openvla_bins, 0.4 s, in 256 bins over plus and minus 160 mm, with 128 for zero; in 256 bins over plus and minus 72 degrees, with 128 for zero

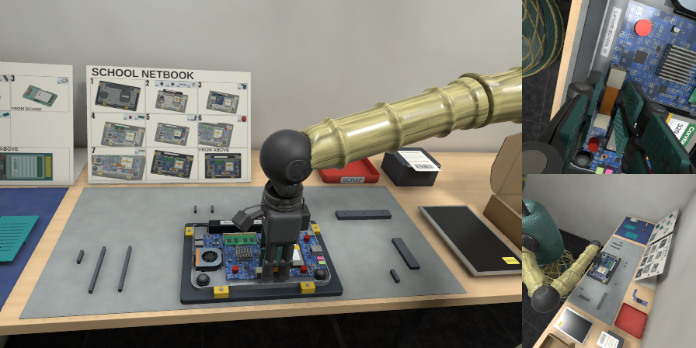R 25 170 675, -7 85 52, -14 -53 84, 24. Camera 540, 8 -85 -52

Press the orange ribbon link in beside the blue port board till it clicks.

130 116 121 129 128 128 54
